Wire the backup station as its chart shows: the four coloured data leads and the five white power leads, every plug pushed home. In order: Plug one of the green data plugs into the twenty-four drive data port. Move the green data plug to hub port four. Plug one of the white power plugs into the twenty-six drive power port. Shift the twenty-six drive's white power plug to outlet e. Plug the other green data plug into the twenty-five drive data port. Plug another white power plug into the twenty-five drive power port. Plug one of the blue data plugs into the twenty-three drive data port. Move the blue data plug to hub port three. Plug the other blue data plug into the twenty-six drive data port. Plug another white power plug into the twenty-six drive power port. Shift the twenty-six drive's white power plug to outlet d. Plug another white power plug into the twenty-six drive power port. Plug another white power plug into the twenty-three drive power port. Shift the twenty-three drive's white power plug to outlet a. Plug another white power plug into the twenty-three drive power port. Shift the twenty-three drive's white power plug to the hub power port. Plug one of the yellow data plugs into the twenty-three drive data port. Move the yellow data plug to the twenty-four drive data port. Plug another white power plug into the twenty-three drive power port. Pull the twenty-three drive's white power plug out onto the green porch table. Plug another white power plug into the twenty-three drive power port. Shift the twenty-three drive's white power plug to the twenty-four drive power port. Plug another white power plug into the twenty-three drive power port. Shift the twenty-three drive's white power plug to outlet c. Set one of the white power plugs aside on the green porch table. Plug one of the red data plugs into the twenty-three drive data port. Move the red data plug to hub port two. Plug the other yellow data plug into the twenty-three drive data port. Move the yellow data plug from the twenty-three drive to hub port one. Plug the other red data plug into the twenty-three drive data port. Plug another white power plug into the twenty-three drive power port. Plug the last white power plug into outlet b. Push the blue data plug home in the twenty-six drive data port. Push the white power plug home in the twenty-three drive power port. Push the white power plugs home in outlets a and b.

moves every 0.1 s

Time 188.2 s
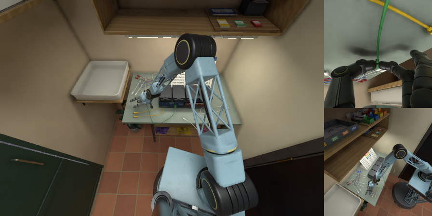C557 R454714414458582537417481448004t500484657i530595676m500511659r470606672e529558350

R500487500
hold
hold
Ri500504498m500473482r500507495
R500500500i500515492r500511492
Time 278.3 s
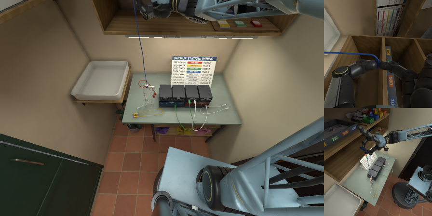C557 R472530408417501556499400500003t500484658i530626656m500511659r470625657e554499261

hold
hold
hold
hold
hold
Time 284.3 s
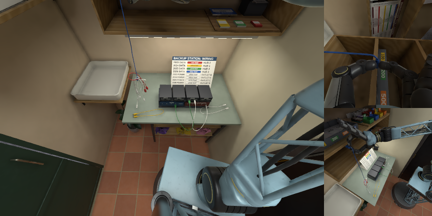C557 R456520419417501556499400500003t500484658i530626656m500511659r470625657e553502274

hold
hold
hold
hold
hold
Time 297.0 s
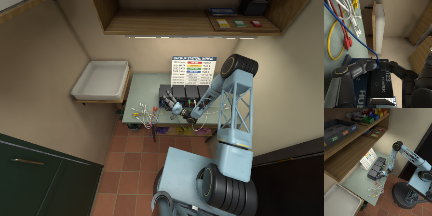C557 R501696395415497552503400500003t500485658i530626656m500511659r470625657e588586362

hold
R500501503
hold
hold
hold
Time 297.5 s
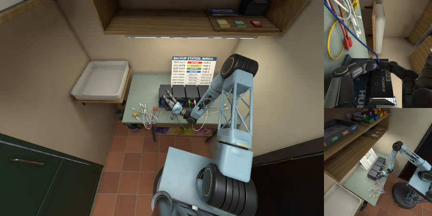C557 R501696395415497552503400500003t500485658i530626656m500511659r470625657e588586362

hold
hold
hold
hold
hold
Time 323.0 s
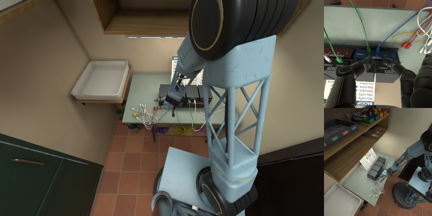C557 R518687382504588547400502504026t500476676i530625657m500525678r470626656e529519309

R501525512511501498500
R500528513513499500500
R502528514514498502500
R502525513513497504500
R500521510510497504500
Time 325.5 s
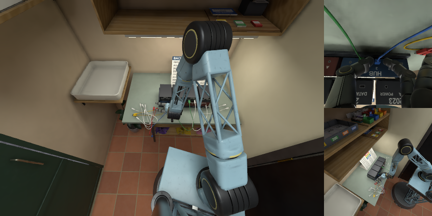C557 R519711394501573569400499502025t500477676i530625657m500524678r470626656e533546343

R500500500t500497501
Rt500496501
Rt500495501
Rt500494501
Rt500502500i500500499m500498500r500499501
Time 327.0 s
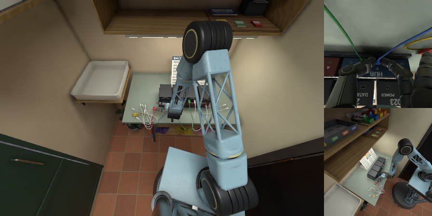C557 R519711394501573568400499503010t500483675i530617664m500516677r470619662e533546342

Rt500529485i500492506m500457474r500492506
Ri500492506r500492506
Ri500509493r500508494
Rr500513489
Ri500508494r500513489
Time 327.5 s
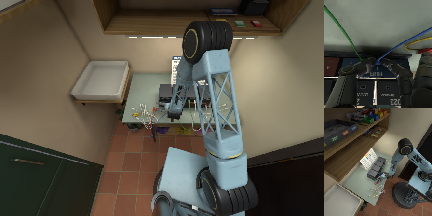C557 R519711394501573568400498503010t500484675i530618663m500517677r470621661e533546342

Ri500507494
Ri500506494r500506495
Rr500504496
Rr500502498
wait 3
R500500497
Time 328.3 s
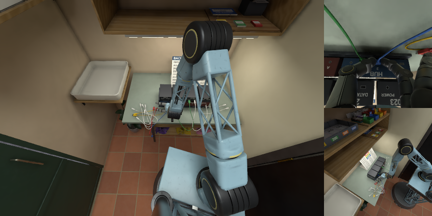C557 R519711394501573568400498503010t500484675i530622660m500517677r470626655e533546342

R500500494
R500499491
R500499488
R499499485
R499499487
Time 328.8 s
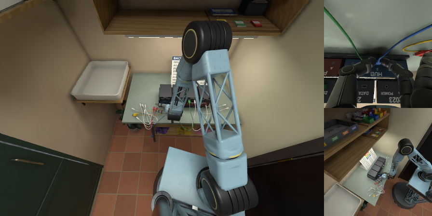C557 R519711390501573568400498503010t500484674i530622660m500517677r470626655e532546342

R500500492
hold
hold
R500500500
hold
R500499499
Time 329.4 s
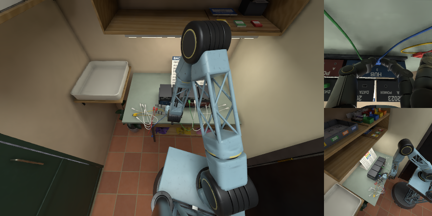C557 R519711388501573568400499503010t500484674i530621660m500517677r470626655e532546342

R501496495e504497498
R502492490
R504487485
R504484482500501500500
R504483482499505500500
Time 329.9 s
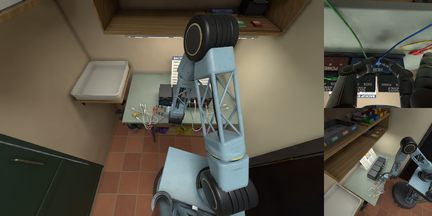C557 R521705382502573568400499504010t500484674i530621660m500517677r470626655e533541338

R504485484498511499500
R503488488498516499500
R502491491498519499500
R503491491497521499500
R505490490497522498500e481489482
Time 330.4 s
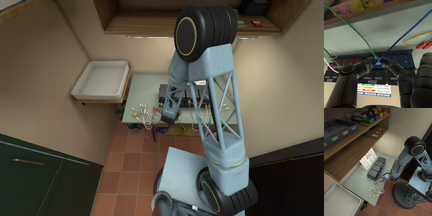C557 R523700376522576561406500533010t500484674i530621660m500517677r470626655e525534328

R508487488497522498500
R511486486497521498500
R514484484498521498500
R516483482498521498500
R519483483499520498500
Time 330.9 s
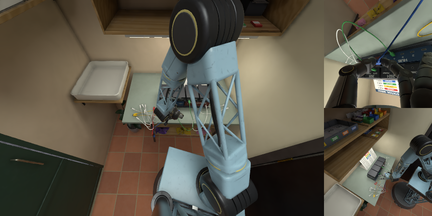C557 R530692367544577547424504565010t500484674i530621660m500517677r470626655e521528319

R521483483499518498500
R522482484499516498500
R523482485499515498500
R524481488500514498500
R525481490501513498500
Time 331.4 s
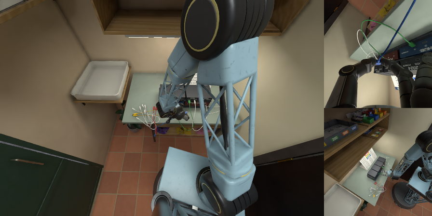C557 R542683359556576533444505582010t500484674i530621660m500517677r470626655e526521312

R526480493501511499500
R526480495501510499500
R527480499502510499500
R526480502502509499500
R526480505502509499500
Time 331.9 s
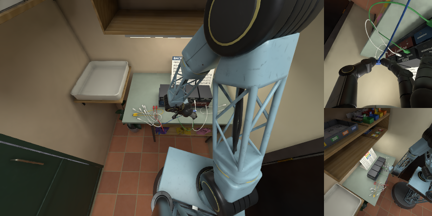C557 R555673358562575525459503591010t500484674i530621660m500517677r470626655e535515305

R526480507502508499500
R526481507502507499500
R523483506502505499500
R521485505502505499500
R518487505502504500500
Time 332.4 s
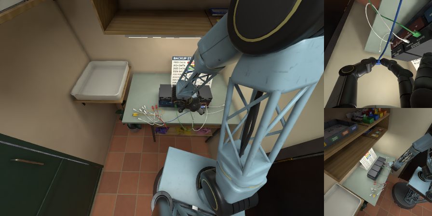C557 R567664361565573521469500595010t500484674i530621660m500517677r470626655e542511299

R515490504502503500500
R511492502
R506495501501501499500
R502498500
hold
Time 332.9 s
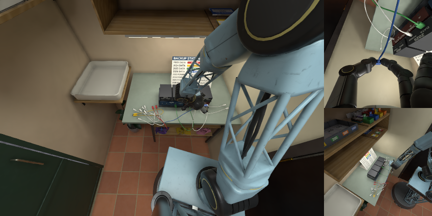C557 R571662362565573521471499596010t500484674i530621660m500517677r470626655e544510296

hold
hold
hold
hold
hold
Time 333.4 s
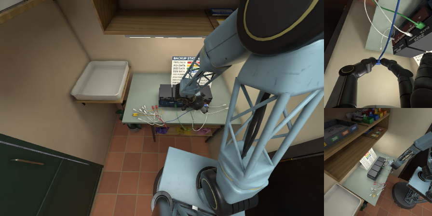C557 R571662362566573521471499596010t500484674i530621660m500517677r470626655e544510297

hold
hold
hold
hold
hold
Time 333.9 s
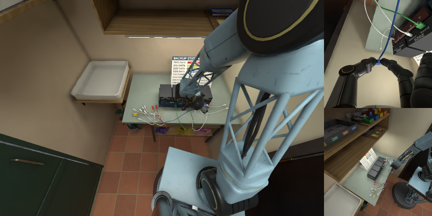C557 R571662362566573521471499596010t500484674i530621660m500517677r470626655e544510297

hold
hold
hold
hold
hold
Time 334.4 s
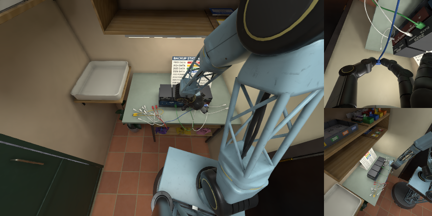C557 R571662362566573521471499596010t500484674i530621660m500517677r470626655e544510297

hold
hold
hold
hold
hold
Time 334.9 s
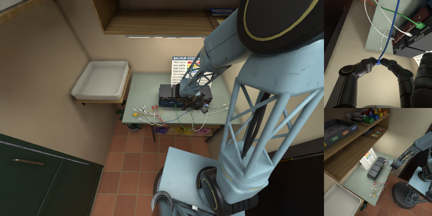C557 R571662362566573521471499596010t500484674i530621660m500517677r470626655e544510297

hold
hold
hold
hold
hold
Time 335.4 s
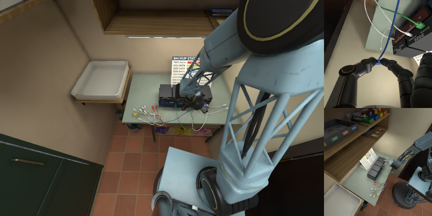C557 R571662362566573521471499596010t500484674i530621660m500517677r470626655e544510297

hold
hold
hold
hold
hold
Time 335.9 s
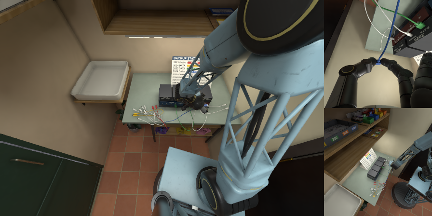C557 R571662362566573521471499596010t500484674i530621660m500517677r470626655e544510297

hold
hold
hold
hold
hold
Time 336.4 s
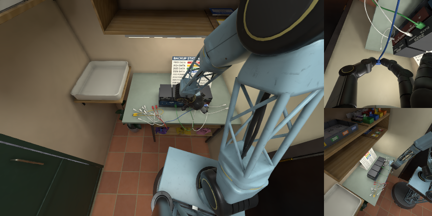C557 R571662362566573521471499596010t500484674i530621660m500517677r470626655e544510297

R500495502500500501500
R499489503
R499483505
R499480506499499501500
R499476508
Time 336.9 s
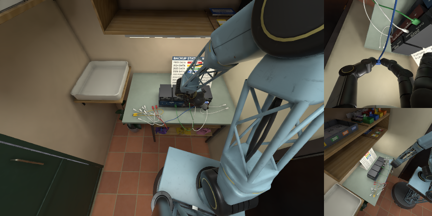C557 R571655364564574521470499595010t500484674i530621660m500517677r470626655e546507291

R499473508500499502500
R498472508
R498472508500500501500
R498473509
R498472509
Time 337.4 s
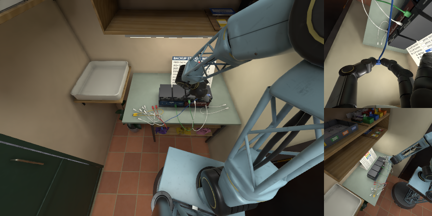C557 R569640368562575521470498595010t500484674i530621660m500517677r470626655e549503281

R498473507500500500500
R497472507
R497472507
R496472508
R496473507
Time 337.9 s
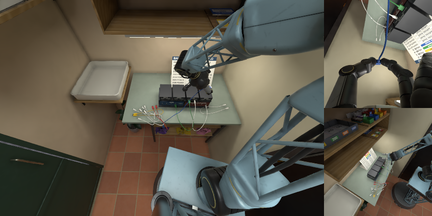C557 R567626372562575521470498595010t500484674i530621660m500517677r470626655e551501273

R496473507
R496472506500501499500
R496473506500501498500
R496474506
R496476506500501498500
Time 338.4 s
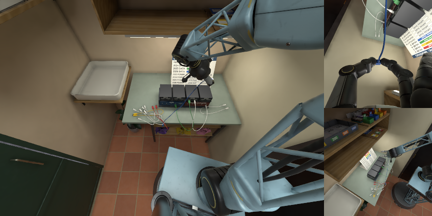C557 R565612375563574521470499596010t500484674i530621660m500517677r470626655e551501268

R497478505
R497482505
R498486504501500499500
R499489502
R499494501
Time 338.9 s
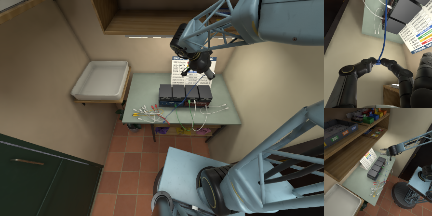C557 R564605377565573521471498596010t500484674i530621660m500517677r470626655e551500266

hold
hold
hold
hold
hold
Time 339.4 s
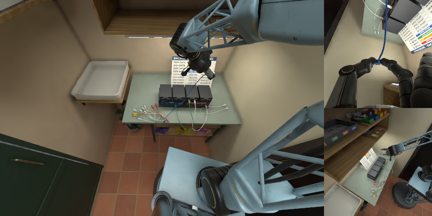C557 R564604377565573521471498596010t500484674i530621660m500517677r470626655e551500266

hold
hold
R502491501
R504482502
R505477503
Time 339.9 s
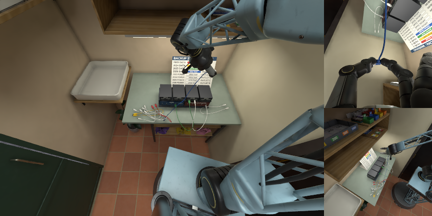C557 R565600378565573521471498596010t500484674i530621660m500517677r470626655e552500265

R505478503
R505479503
R505478503
R505478502500501499500
R504480502
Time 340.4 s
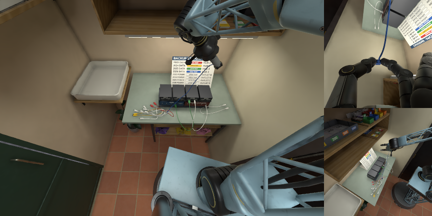C557 R567589379565573521472498596010t500484674i530621660m500517677r470626655e553500261

R502487502
hold
hold
hold
hold
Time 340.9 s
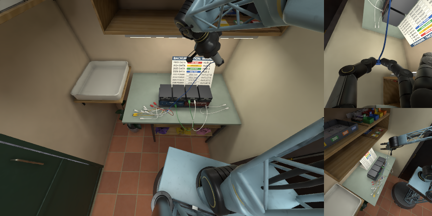C557 R568587379566573520472499596010t500484674i530621660m500517677r470626655e553499261

hold
hold
hold
hold
hold
hold
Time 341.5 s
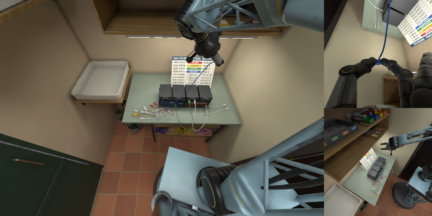C557 R568587379566573520472499596010t500484674i530621660m500517677r470626655e553499261

hold
hold
hold
R497499500504499501500
R493499500509498503500
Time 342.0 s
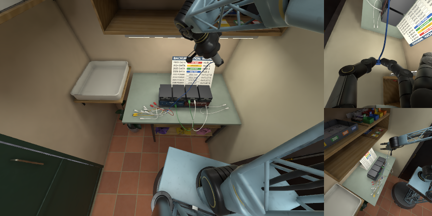C557 R567587380565572523471495596010t500484674i530621660m500517677r470626655e553499260

R488498500513497504500
R484498502516496504500
R481499507519494504500
R479501510521492505500
R480502513520491505500
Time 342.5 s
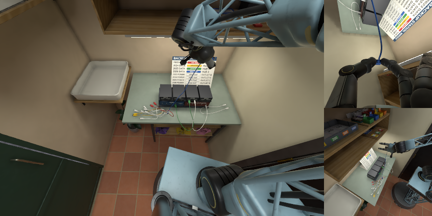C557 R558586384556565551464464586010t500484674i530621660m500517677r470626655e554499249

R480503515519490505500
R481504517518490505500
R481504517518489506500
R482503516516488506500
R481503514515488506500
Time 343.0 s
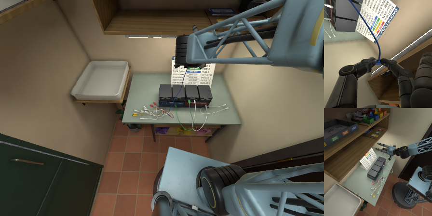C557 R548588393539550577455437564010t500484674i530621660m500517677r470626655e555499244

R481502511513488506500
R480501508512487505500
R480500505510487505500
R480499502509488506500
R480498500508488506500
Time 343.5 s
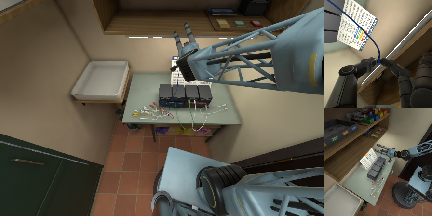C557 R537587396518537591452423541010t500484674i530621660m500517677r470626655e555499242

R480496498507488506500
R480496496506488506500
R479495495506488506500
R478495494505488506500
R478494493504488506500e511501494
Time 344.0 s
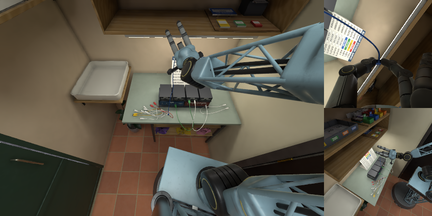C557 R525585394495529596453415523010t500484674i530621660m500517677r470626655e557499238

R478493491503487506500
R477493491503487507500
R478493491503487507500
R477494491502487507500
R477493491501486508500
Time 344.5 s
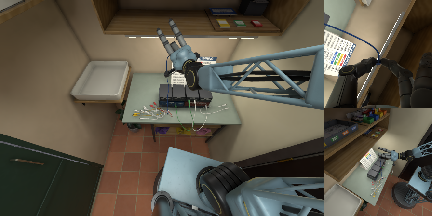C557 R513582389471522593460409509010t500484674i530621660m500517677r470626655e563499236

R477493491501486508500
R477493492501486508500
R477494493500485509500
R479494495499485509500
R480496497499485509500
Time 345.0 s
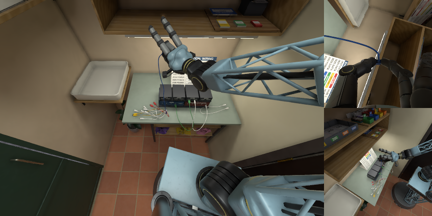C557 R501578385446516583473404501010t500484674i530621660m500517677r470626655e567499239

R482497498499487508500
R483498499498488507500
R487498500499490506500
R491499501499491505500
R494500501
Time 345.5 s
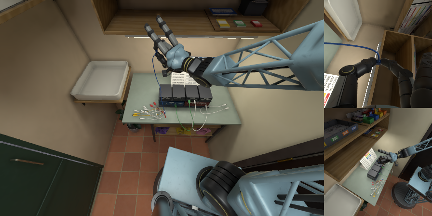C557 R494578384431512571483401500010t500484674i530621660m500517677r470626655e563499246

R498499501500498502500
R500499499500499501500
hold
hold
hold
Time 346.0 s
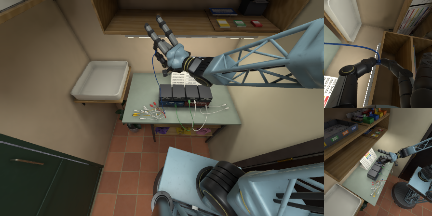C557 R493577384430511570484401499010t500484674i530621660m500517677r470626655e562499247

hold
hold
hold
hold
hold
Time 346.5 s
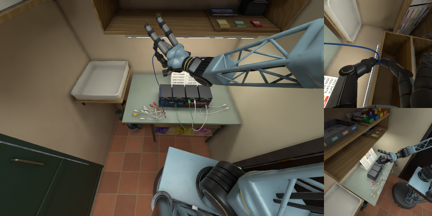C557 R493577385430511570484401499010t500484674i530621660m500517677r470626655e562499247

hold
hold
hold
hold
hold
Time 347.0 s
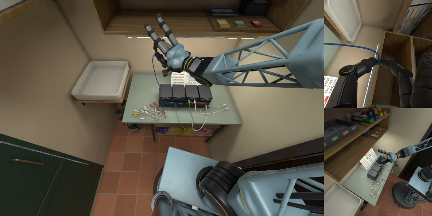C557 R493577385430511570484401499010t500484674i530621660m500517677r470626655e562499247

R500500500
hold
hold
R500491504
R500482508
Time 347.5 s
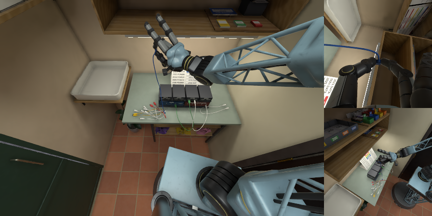C557 R493575386430511570484401499010t500484674i530621660m500517677r470626655e562499247

R500477510
R501478510
R501478510
R500478510e507500497
R500477510
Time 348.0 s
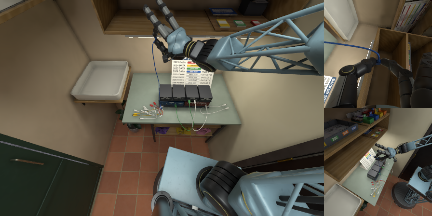C557 R493564391430511570484401499010t500484674i530621660m500517677r470626655e565499245

R500477510
R501478510500501500500
R500479509
R501486506
hold
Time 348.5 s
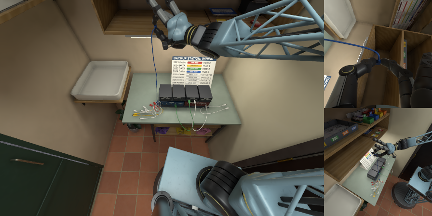C557 R493555395430511570484401500010t500484674i530621660m500517677r470626655e566499244

hold
hold
hold
hold
hold
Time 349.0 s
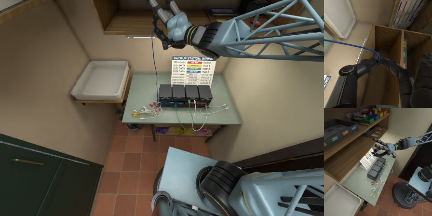C557 R493555395430511571484401500010t500484674i530621660m500517677r470626655e566499244

hold
hold
hold
hold
hold
